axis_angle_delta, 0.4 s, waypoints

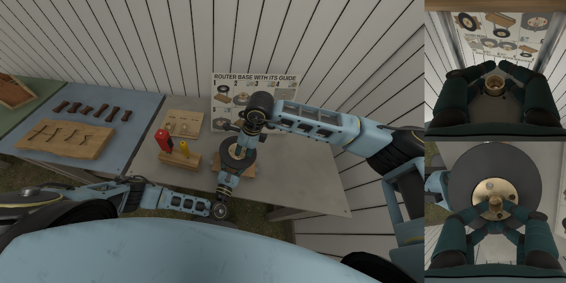R 409 -60 168, 0 0 -100, 99 -17 0, 16, tips 18 -15 131, 19 17 131, -19 6 127, -19 -6 127. L 408 -40 110, 97 -21 11, 21 98 0, 3, tips 18 12 127, 19 -7 126, -19 -24 131, -19 23 131. Base. Head 10 57. Camera 122 12 651, 53 10 -84, 17 -98 0

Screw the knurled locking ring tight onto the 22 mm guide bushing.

right position: -1.4 1.2 -0.1; rotation: 0.00 0.00 -1.00 60.1; gripper: 0.1; thumb: 0.0 1.2 -0.4; index: 0.0 -1.8 -0.7; middle: 0.0 -0.6 -0.3; ring: 0.0 0.6 -0.3
left position: 0.0 0.0 0.0; rotation: 0.88 0.29 0.38 0.1; gripper: 0.3; thumb: 0.0 0.0 0.0; index: 0.0 0.0 0.0; middle: 0.0 1.7 -0.5; ring: 0.0 -1.7 -0.6
base: 0.0 0.0 0.0
head: -0.1 -0.1
